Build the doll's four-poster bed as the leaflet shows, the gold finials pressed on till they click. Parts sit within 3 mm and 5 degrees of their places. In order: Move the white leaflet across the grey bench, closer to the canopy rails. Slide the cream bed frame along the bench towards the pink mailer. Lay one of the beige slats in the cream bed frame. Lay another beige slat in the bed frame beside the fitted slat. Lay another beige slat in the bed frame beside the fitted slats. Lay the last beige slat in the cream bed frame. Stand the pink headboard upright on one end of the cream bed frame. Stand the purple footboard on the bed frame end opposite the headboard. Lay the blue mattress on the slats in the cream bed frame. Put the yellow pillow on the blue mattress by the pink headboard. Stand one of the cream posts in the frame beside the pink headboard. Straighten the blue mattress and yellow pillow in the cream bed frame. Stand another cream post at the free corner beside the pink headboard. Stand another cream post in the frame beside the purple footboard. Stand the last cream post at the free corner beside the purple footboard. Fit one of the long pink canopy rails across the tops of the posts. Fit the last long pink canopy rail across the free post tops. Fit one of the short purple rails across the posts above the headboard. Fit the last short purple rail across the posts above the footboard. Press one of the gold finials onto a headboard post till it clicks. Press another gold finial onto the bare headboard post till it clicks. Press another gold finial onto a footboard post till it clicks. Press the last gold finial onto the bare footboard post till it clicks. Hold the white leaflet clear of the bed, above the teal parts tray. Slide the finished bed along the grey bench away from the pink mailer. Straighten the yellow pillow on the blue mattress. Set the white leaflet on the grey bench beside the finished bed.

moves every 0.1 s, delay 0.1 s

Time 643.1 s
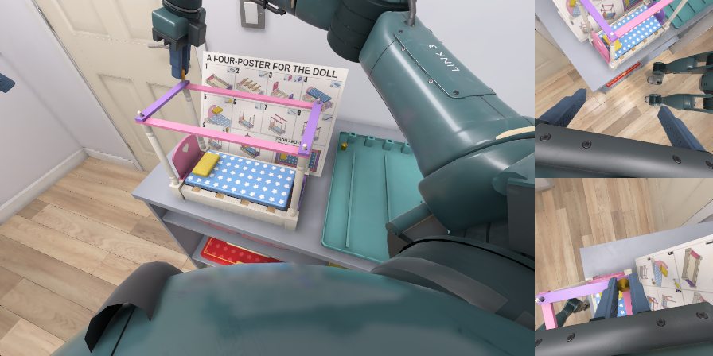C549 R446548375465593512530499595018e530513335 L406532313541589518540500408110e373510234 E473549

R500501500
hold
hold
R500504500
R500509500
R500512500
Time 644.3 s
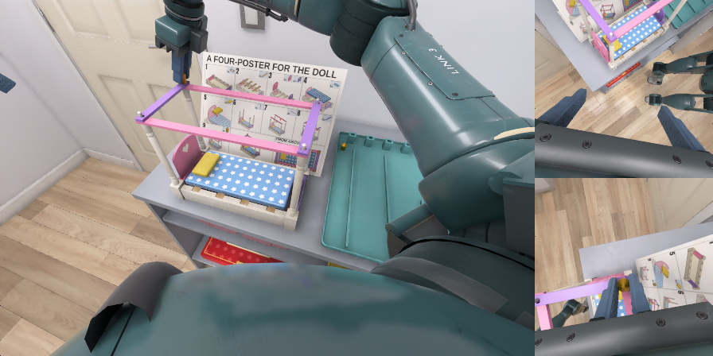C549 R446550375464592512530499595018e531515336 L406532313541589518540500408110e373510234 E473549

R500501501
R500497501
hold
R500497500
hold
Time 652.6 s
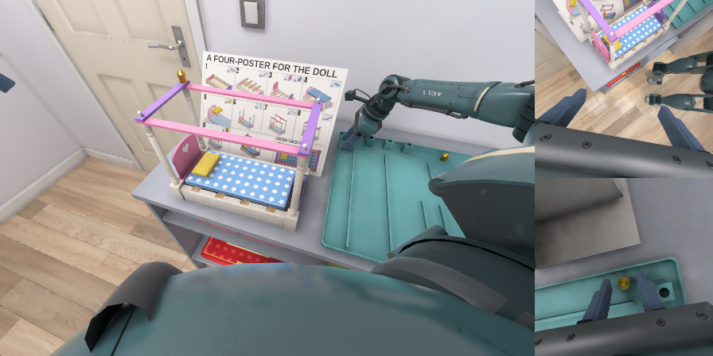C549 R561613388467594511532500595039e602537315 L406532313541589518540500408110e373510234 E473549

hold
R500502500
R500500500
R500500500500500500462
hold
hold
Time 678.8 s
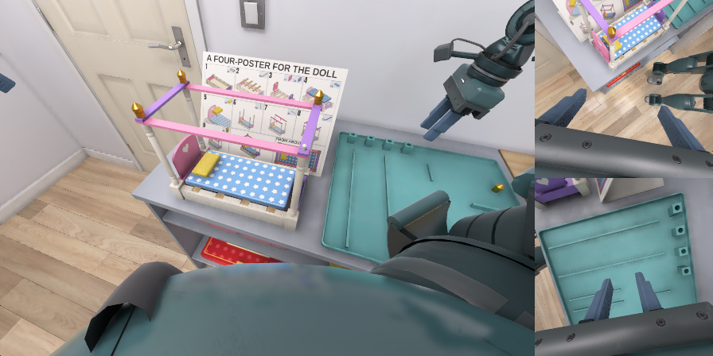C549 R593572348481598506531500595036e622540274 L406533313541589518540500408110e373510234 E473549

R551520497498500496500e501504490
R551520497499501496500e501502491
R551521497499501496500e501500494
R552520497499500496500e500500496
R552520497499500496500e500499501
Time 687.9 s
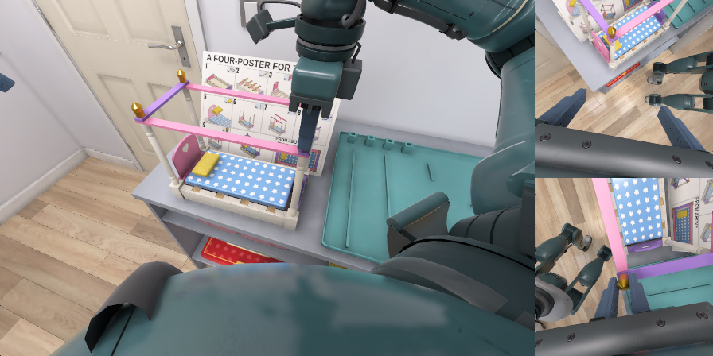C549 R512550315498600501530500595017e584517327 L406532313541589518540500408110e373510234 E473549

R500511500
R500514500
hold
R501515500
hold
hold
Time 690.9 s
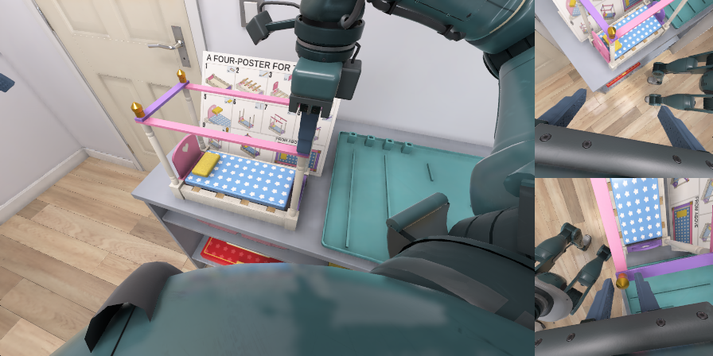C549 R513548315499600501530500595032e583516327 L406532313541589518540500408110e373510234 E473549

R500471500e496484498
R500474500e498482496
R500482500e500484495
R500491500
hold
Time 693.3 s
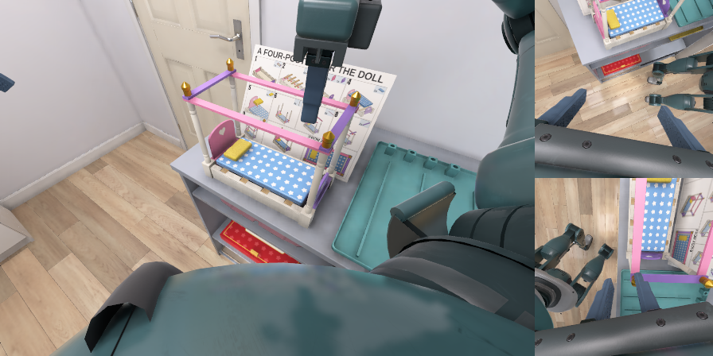C549 R513536315499600501530500595032e582509326 L406532313541589518540500408110e373510234 E473549

R502498507500501502500
R505497516499502504500
R510500528498504507500
R513503539498505510500
R515505546499506512500
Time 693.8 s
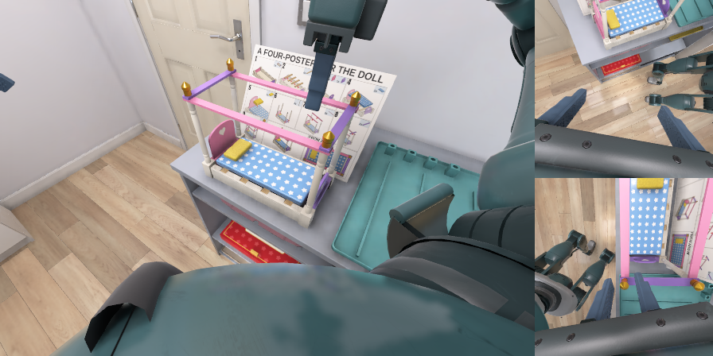C549 R516536326489599498534505594032e589515323 L406532313541589518540500408110e373510234 E473549

R516505548499507513503
R517504549498507513500
R517504549498506513500
R516505549498506513500
R516505549498507513504
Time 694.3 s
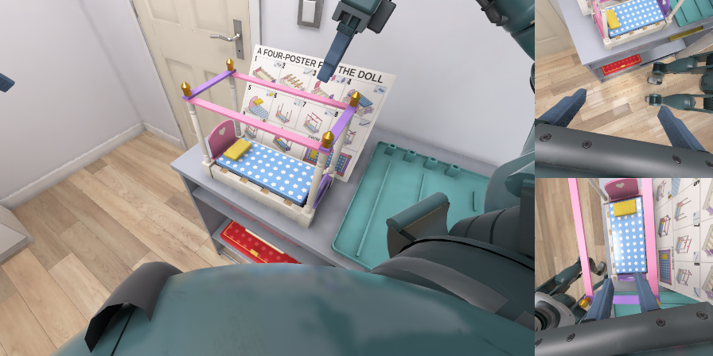C549 R525538352465594497542519589035e598523317 L406532313541589518540500408110e373510234 E473549

R516504549498507513500
R516504549499507513500
R515504549499507513500e496501504
R515504549498507513500e493499506
R515502550498507513500e487500511
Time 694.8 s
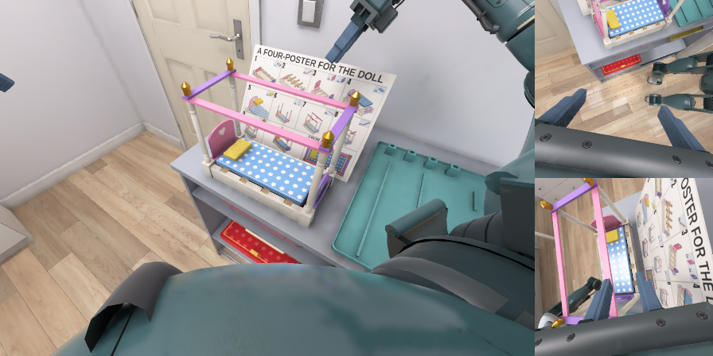C549 R533540378443582499547533582036e597525318 L406532313541589518540500408110e373510234 E473549

R515503549498506513503
R514503546499506513500
R513504544499506512500
R508511538499505510500
R500520531499504508500
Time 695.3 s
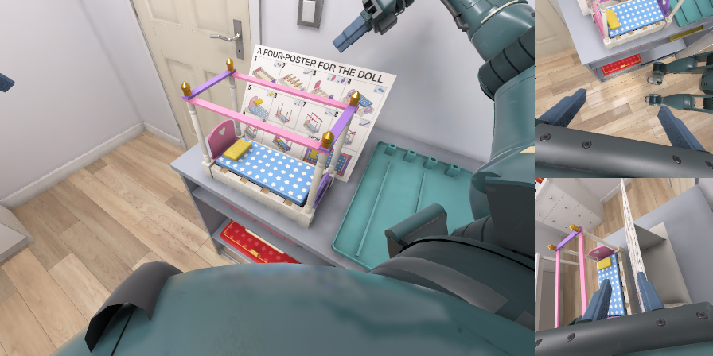C549 R541542401427569503546545576039e588525326 L406532313541589518540500408110e373510234 E473549

R495523521499503505500
R493520510
R495512502
R498505500
hold
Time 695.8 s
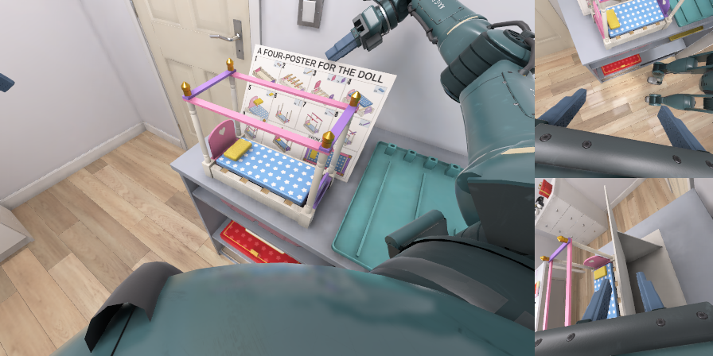C549 R539551408424564505546549574039e578528331 L406532313541589518540500408110e373510234 E473549

hold
R493504501
R487509503
R483513503
R483515502
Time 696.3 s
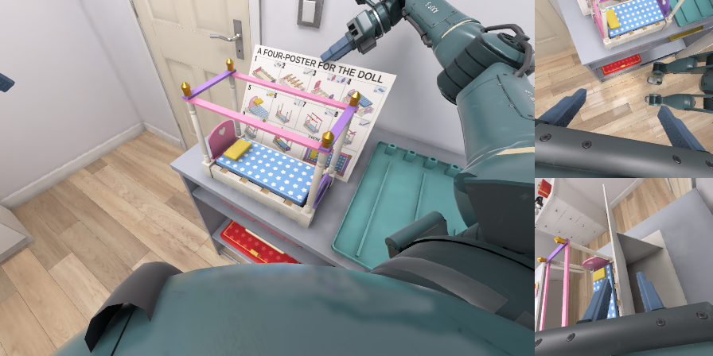C549 R536554409424564505546549574039e578529332 L406532313541589518540500408110e373510234 E473549

R485513501
R488510501
R493506500
R497502500
hold
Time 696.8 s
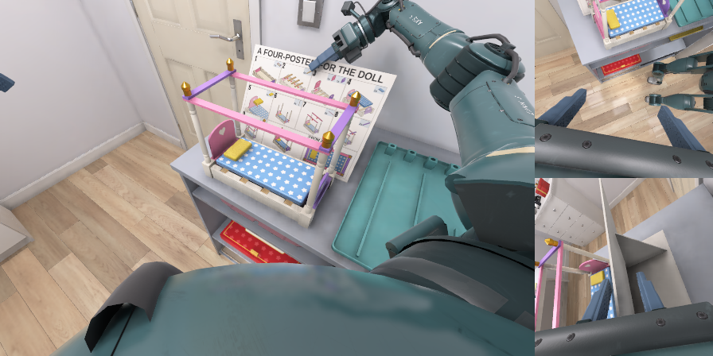C549 R529559409424564505546549574039e577532332 L406532313541589518540500408110e373510234 E473549

R500500500500500500461
hold
hold
hold
hold
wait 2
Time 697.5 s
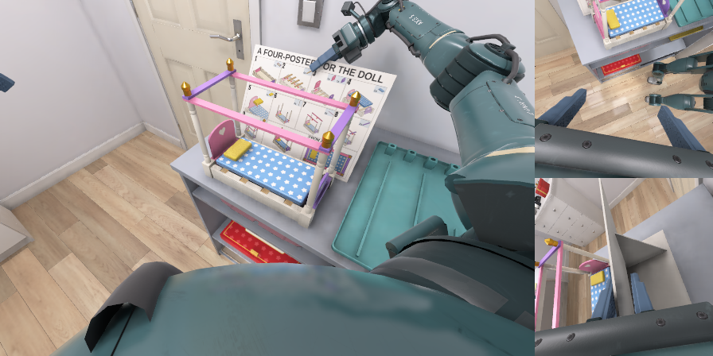C549 R529559409423564505546549574018e577532332 L406532313541589518540500408110e373510234 E473549

hold
hold
hold
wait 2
R500492500
R502481499
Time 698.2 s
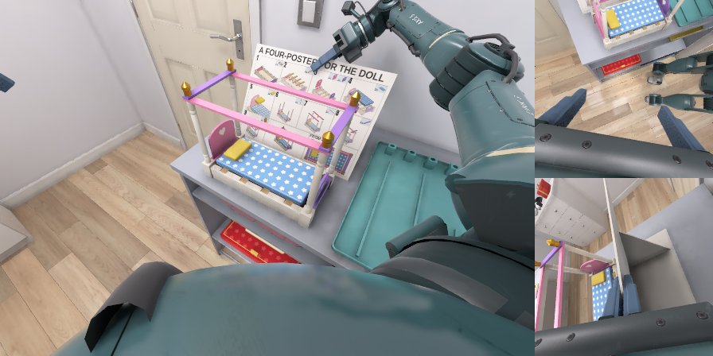C549 R529559409423564505546550574003e577532332 L406532313541589518540500408110e373510234 E473549

R510469494501502500500
R519466488500504502500
R533476480500505502500
R542488474500505501500
R547495471500506500500
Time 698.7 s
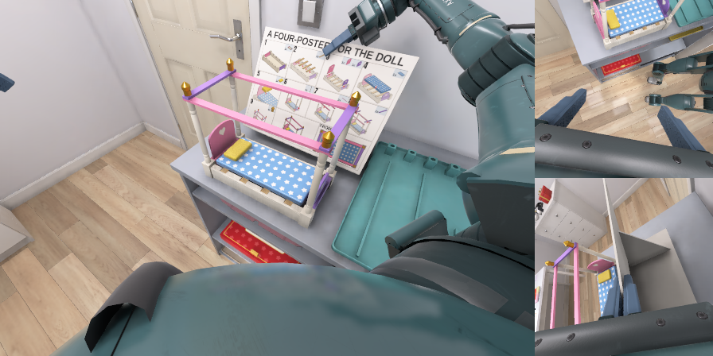C549 R537547404424564509549549572003e587529327 L406532313541589518540500408110e373510234 E473549

R547496471499507501500
R547497471499507501500
R547496471500506500500
R547497471500506500500
R546497471500506501500
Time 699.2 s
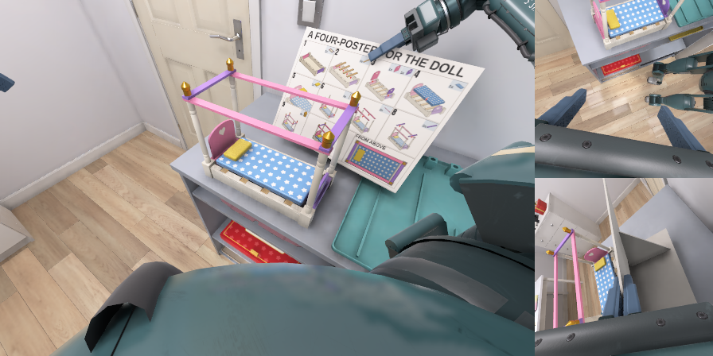C549 R562545389426564518558548565003e608530307 L406532313541589518540500408110e373510234 E473549

R547496471500507501500
R546496471499507500500e518502465
R546497470499506500500e514503468
R546497471500506500500e512504469
R547497471500507501500e509503469
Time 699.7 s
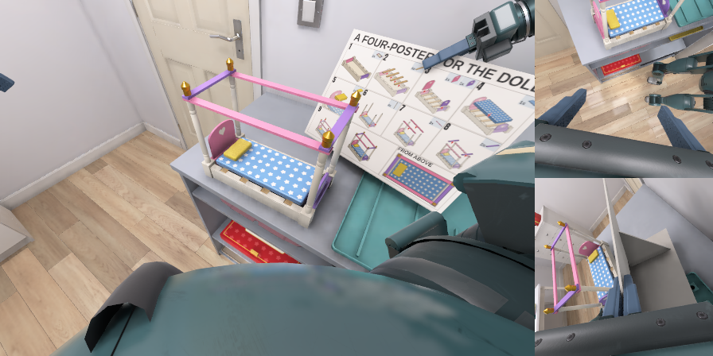C549 R590543372429564528566549557003e620531284 L406532313541589518540500408110e373510234 E473549

R546497471500507501500e507503473
R547496471500507500500e505504475
R547496471500507500500
R545497470500506501500
R541497467500505501500
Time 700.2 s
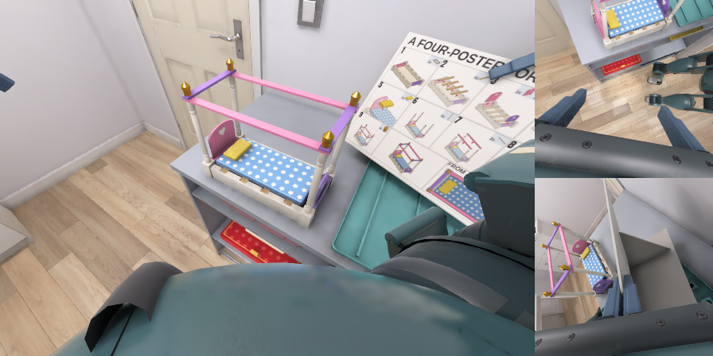C549 R612542358433565536573548549003e622533273 L406532313541589518540500408110e373510234 E473549

R523496460500500501500
R502495454500494500500
R480494454500488500500e501496464
R466494456499485501500e498489463 Le500500500
R460495457499484501500e497491466
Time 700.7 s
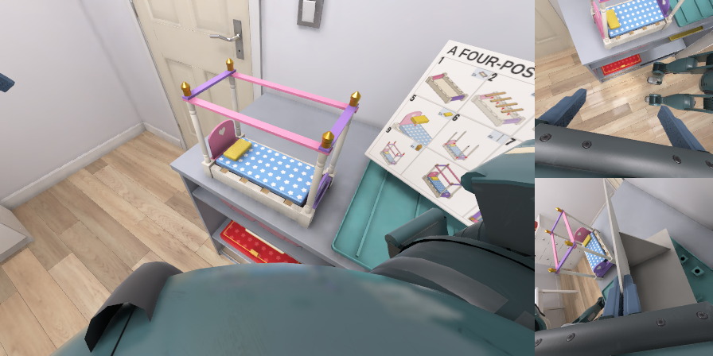C549 R620541336431564533570548553003e623533258 L406532313541589518540500408110e373510234 E473549

R460495459499484500500e496500472
R461495461500484500500
R465495464500485501500
R473496472500489501500
R482497482499493500500
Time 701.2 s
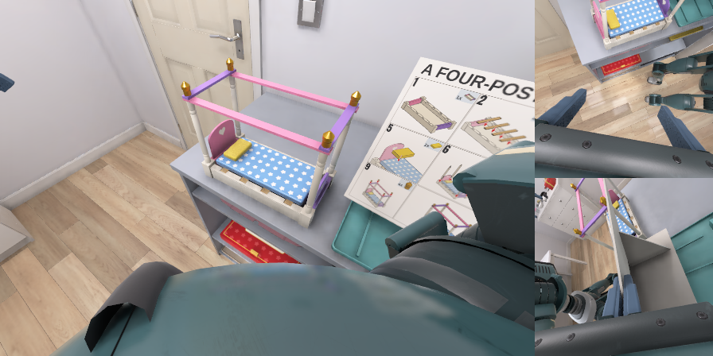C549 R600538315424564512553549570003e621532242 L406532313541589518540500408110e373510234 E473549

R491498491499496500500
R497499497
hold
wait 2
R500500501 B501501498
R500500502500499501500 B502502496
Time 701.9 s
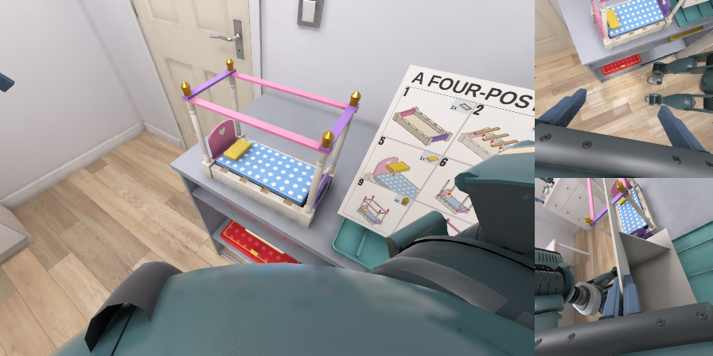C549 R595538310424565507548549573003e620532240 L406532313541589518540500408110e373510234 E473549

R500499503 B503503495
R501499503499499500500 B504504494
R501499503499498500500 B505504492
R501499504 B506505490
R501500505500498501500 B507506488
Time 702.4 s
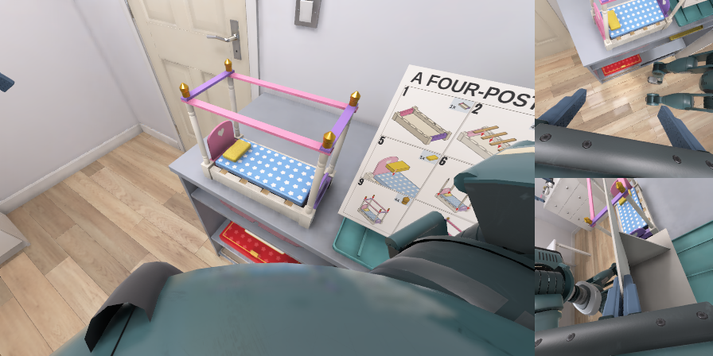C549 R595538311424564505546549574003e621532242 L406532313541589518540500408110e373510235 E473549

R501500505500497501500 B508507487
R501499505500497500500 B508507486
R502499506499497500500 B509508484
R502499507500497500500 B510509483
R501499508500496501500 B511509482
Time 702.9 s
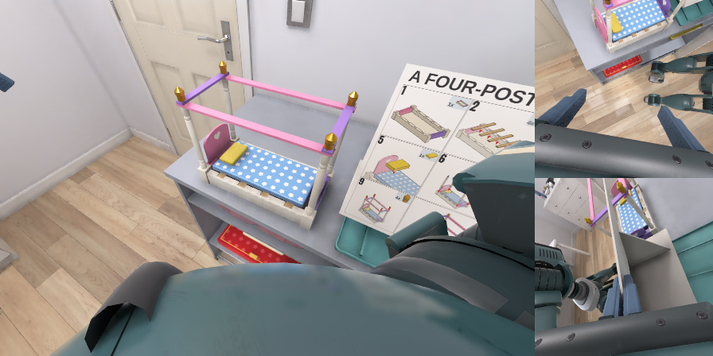C549 R596538314423564500542549576003e621531247 L406532313541589518540500408110e372510235 E473549

R500499508500496500500 B511510481
R501500508499496500500 B511510480
R501500508499496500500 B512510480
R501499508500496501500 B512511479
R501499509500496501500 B513511478
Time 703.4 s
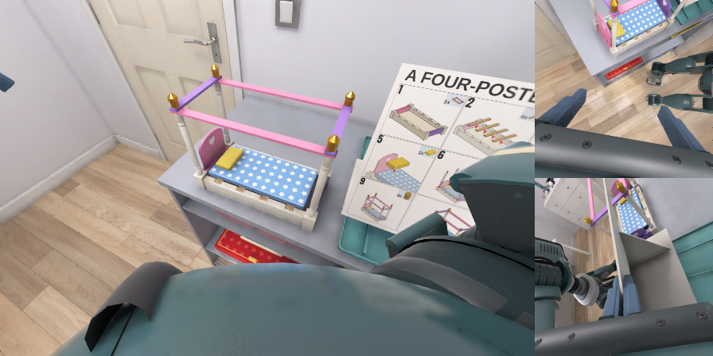C549 R597538318424564495537549579003e623530254 L406532313541589518540500408110e373510234 E473549

R501499508500496500500 B513511478
R501500509499496500500e500491512 B513511478
R501500509499495501500e499487510 B513512478
R500499509500496501500e499485510 B513511478
R500499509500496500500e499487512 B513511479
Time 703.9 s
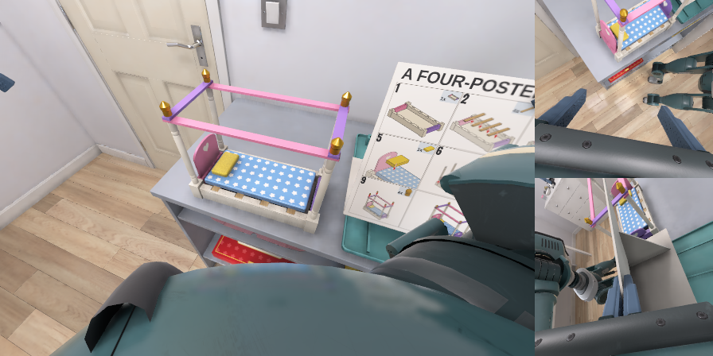C549 R598537323424564488529549582003e622525261 L406532313541589518540500408110e373509235 E473549

R500499509500496500500e499488513 B512511479
R500500508499496500500e498488511 B512511479
R500499507499496500500e497485510 B512510479
R500500508499496500500e497487511 B511510481
R500500508500496500500e497489511 B510509482
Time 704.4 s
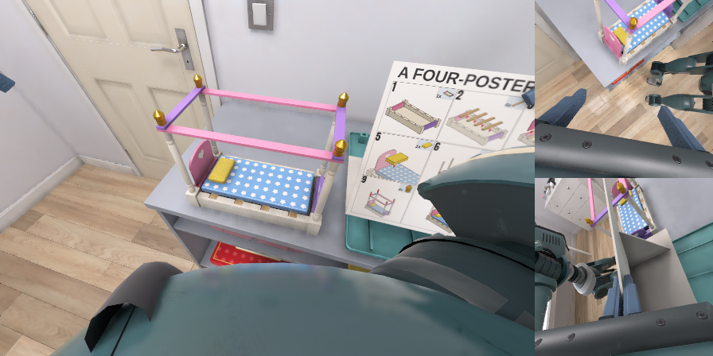C549 R598538328425564483523549584003e622519267 L406532313541589518540500408110e373510235 E473549

R500499506500497500500e497489510 B510509483
R500499506499497500500e496489509 B510508484
R499499506499497501500e496489509 B509508485
R499500506500497501500e497492509 B508507487
R500500504500498500500e497492507 B507506488
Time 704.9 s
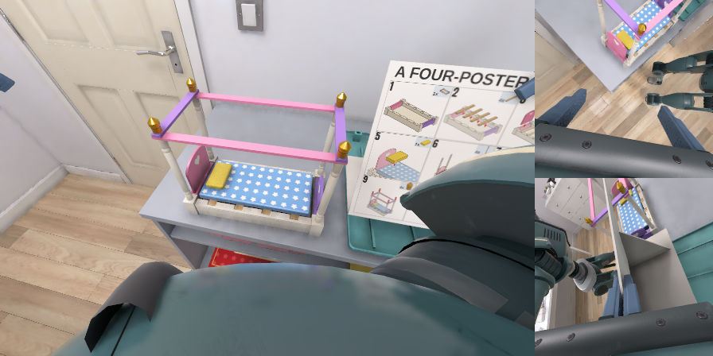C549 R597538332426564478517549585003e620513272 L406532313541589518540500408110e373509234 E473549

R500499503499498500500e497493507 B506505490
R500499503499498500500e497494506 B505505491
R500499503e497494505 B504504492
R499499502500499500500e498496503 B503503494
R500499501e499498502 B502502496
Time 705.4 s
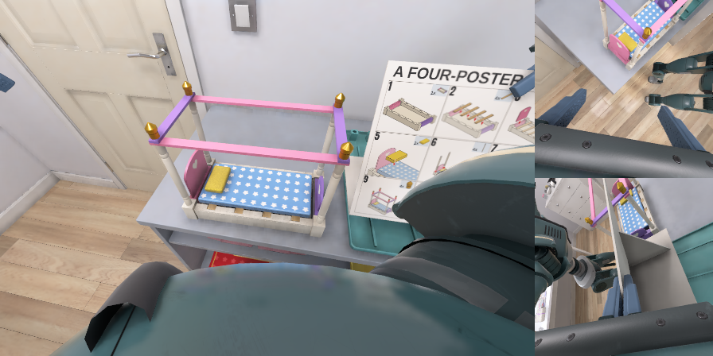C549 R597538334427564475514549586003e619510275 L406532313541589518540500408110e373510234 E473549

R500500501e499498501
hold
hold
hold
L500498500
L500496500501503501500
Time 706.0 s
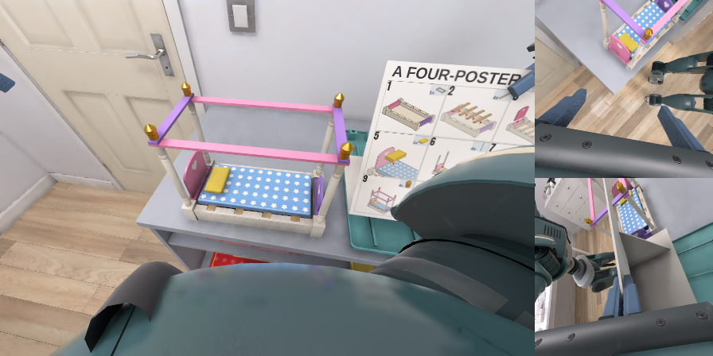C549 R597538334427564475514549586003e619510275 L406532313541589518540500408110e373510234 E473549

L500496500509519504500
L500498500516536507500
L500500499520545508500
L500500500521547508500
L500500500521546508500
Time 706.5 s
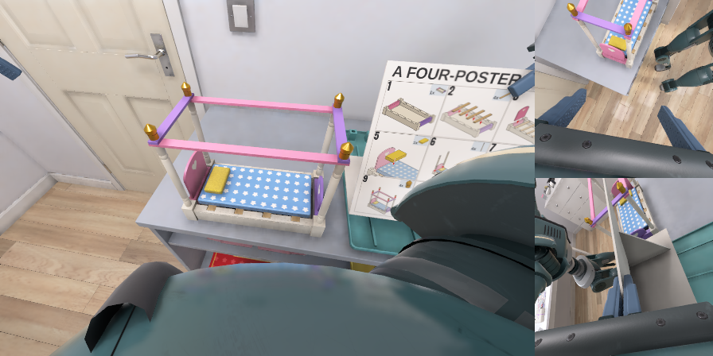C549 R597538334427564475514549586003e619510275 L406531313541590518496521402110e373511235 E473549

L500500500521547509500
L500500499521546509500
L500500500521546509500
L500500500521547509500e500504502
L500500500521547509500
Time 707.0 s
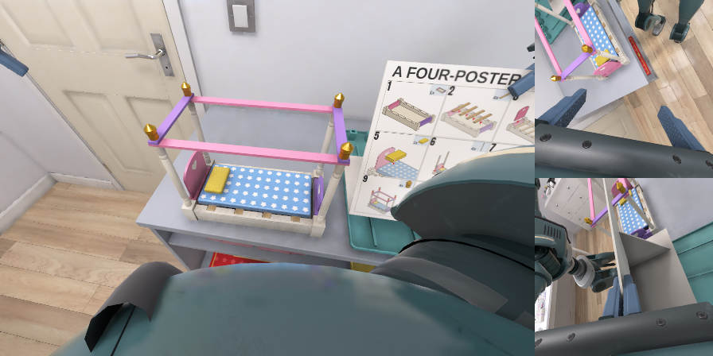C549 R597538334427564475514549586003e619510275 L406531313541590517423544453110e373516238 E473549

L500500500521546509500
L499501500521547509500
L500500500520546508500
L500500500520546508500
L500500500521547509500
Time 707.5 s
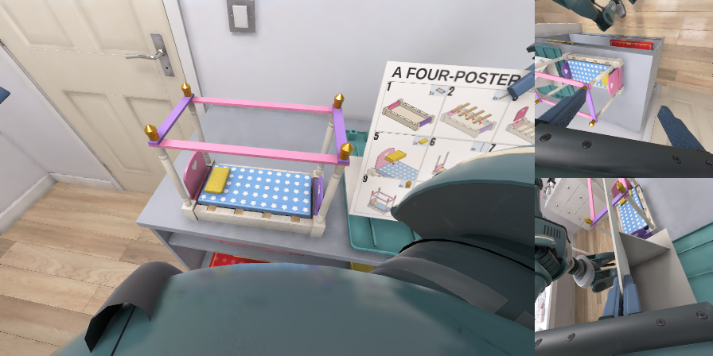C549 R597538334427564475514549586003e619510275 L406531313540590516415530544110e373519240 E473549

L500501499520544509500
L504504497513530507500
L508508495507516505500
L513513493505512505500e497503494
L517517490505514506500
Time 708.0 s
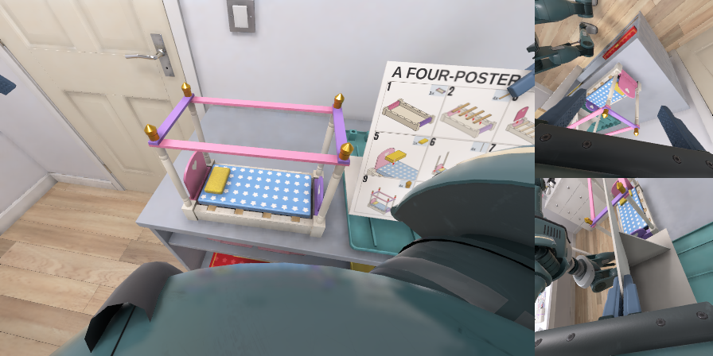C549 R597538334427564475514549586003e619510275 L408533312538591517458501591110e373522240 E473549

L520519489505516507500
L521520489505516507500
L521520489506516508500
L521520489506517508500
L521520489506517507500
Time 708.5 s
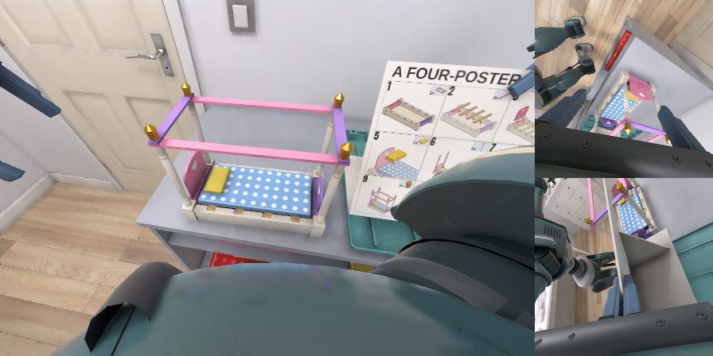C549 R597538334427564475514549586003e619510275 L418543307530594516485488598110e372525238 E473549

L522520490506517507500
L521521490506517508500
L522520491506517508500
L522520492505517507500
L522520493505517507500
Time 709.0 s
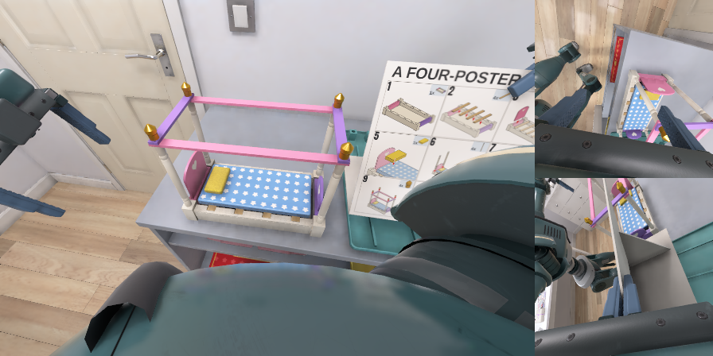C549 R597538334427564475514549586003e619510275 L431555301521596519523476594110e372530240 E473549

L522520493506516508500
L522519494506516508497
L522519495506517507500
L522520496506517507496
L523520496506517508500
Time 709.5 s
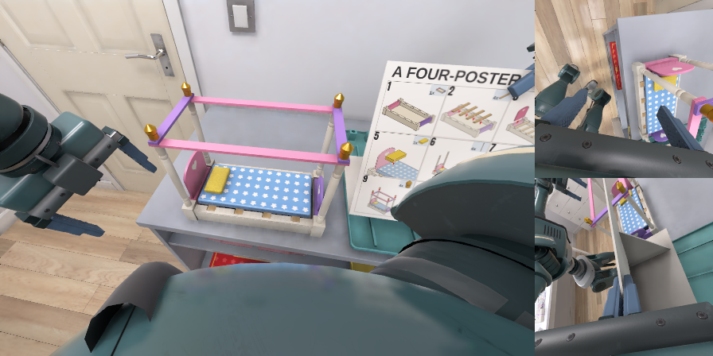C549 R597538334427564475514549586003e619510275 L443566298513596524554473580106e375533246 E473549

L523519497506516508500
L523519498506516507500e511502517
L523520499506517507496
L523519500506517508500
L523519501506516508500
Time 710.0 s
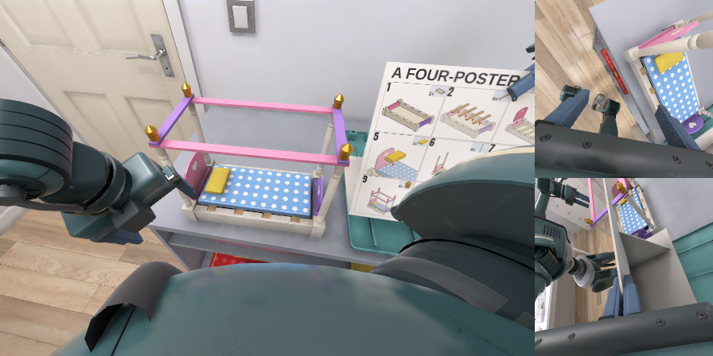C549 R597539334427564475514549586003e619510275 L455577297508595532579475556102e382536257 E473549

L524519502506516507500
L524519503506517507495
L524519504506517508500
L524519504506517508500
L525520504506517507500
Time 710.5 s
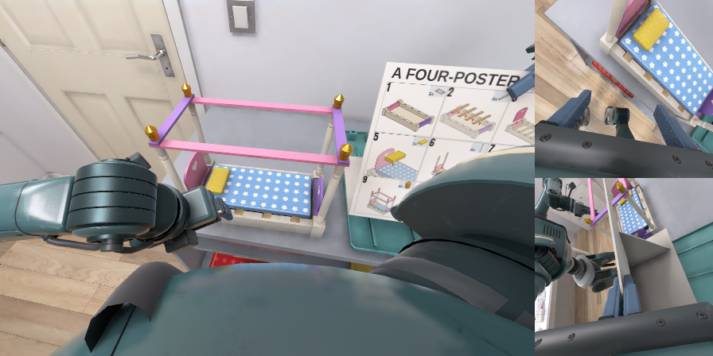C549 R597538334427564475514549586003e619510275 L468587299505592540595484526097e393539268 E473549

L525519504506516507495
L525520504507516507500
L525522505506517507500
L522528507505515507500
L518533509504512505500
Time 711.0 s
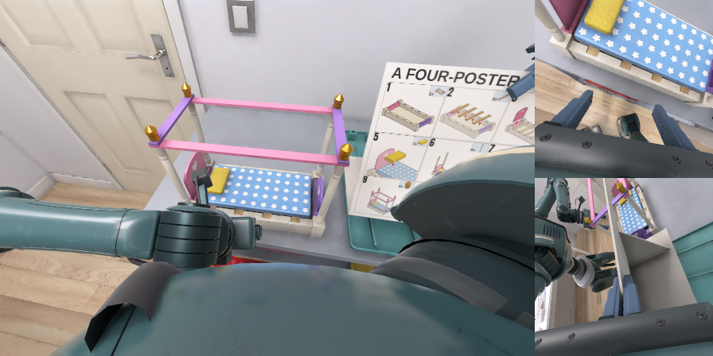C549 R597539334427564475514549586003e619510275 L481599302506588548600496494092e405543276 E473549

L511530508503507503500
L505522506
L501511503
hold
hold
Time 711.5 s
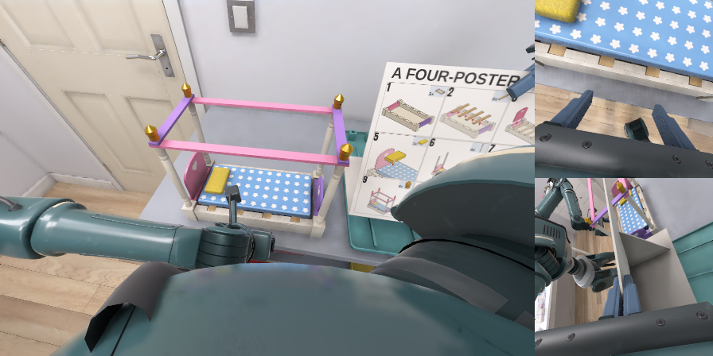C549 R597539334427564475514549586003e619510275 L486610305506586551599501486092e409547277 E473549

L500500499
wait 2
L501506506
L501511513500499500500
L502510515
L502506513
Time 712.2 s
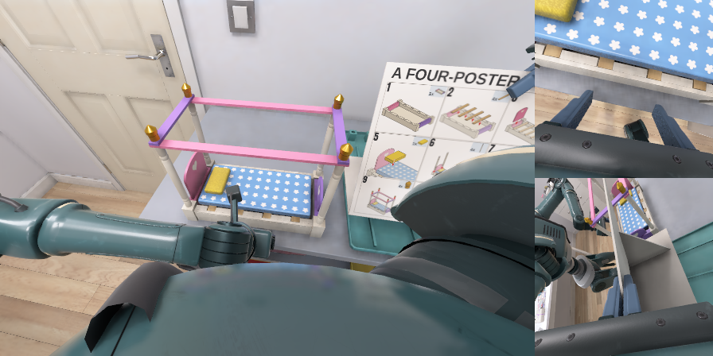C549 R597538334427564475514549586003e619510275 L486613308506586550599501487092e410549277 E473549

L501503511
L501501511
L502499513
L503498515
L503497523
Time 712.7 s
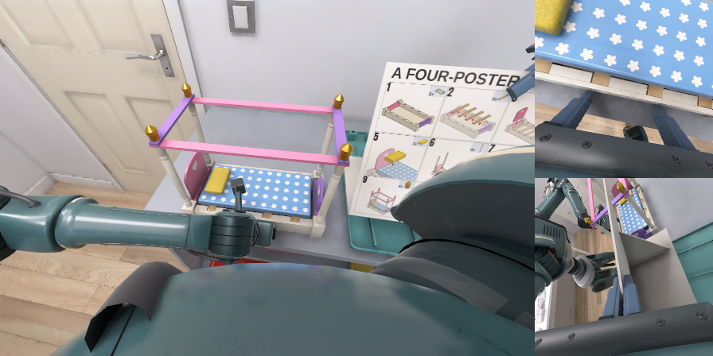C549 R597538334427564475514549586003e619510276 L487615313506587549599501487092e411549278 E473549

L502498527
L503498528
L503498527502501500500
R500500501 L503497527
L502497527
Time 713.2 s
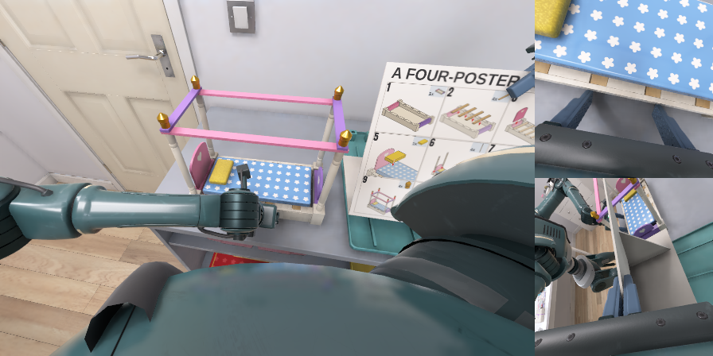C549 R597538334427564475514549586003e619510276 L489614324506587549599501486092e415547281 E473549

L503497527
L503497528
L503497528503501499500
L503497528
L502497526
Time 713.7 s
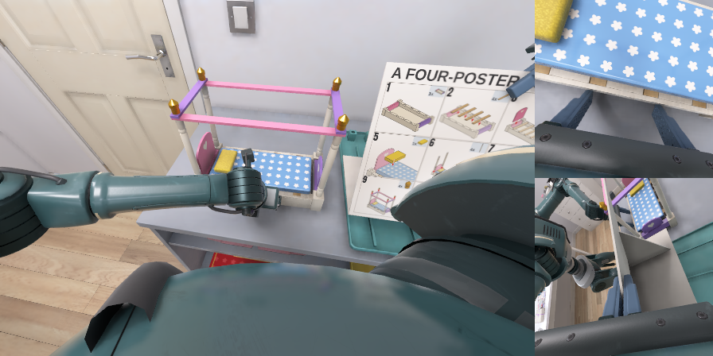C549 R597538334427564475514549586003e619510276 L490613334507587549599500486092e419547282 E473549

L502497527
L503497527
L503497527
L503497527502501500500
L503497527
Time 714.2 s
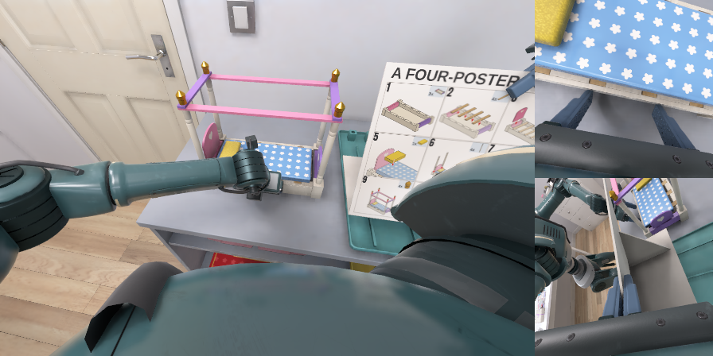C549 R597538334427564475514549586003e619510276 L492613344507587549599500486092e424546283 E473549

L503497527502501500500
L502497526
L503497526
L503497527
L503498526
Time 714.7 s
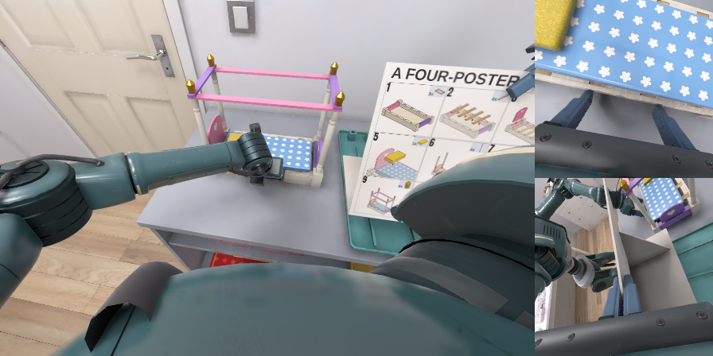C549 R597538334427564475514549586003e619510276 L494612356507587549599500485092e432546285 E473549

L503498526
L502498526502501500500
L503498526
L502497524
L502497520
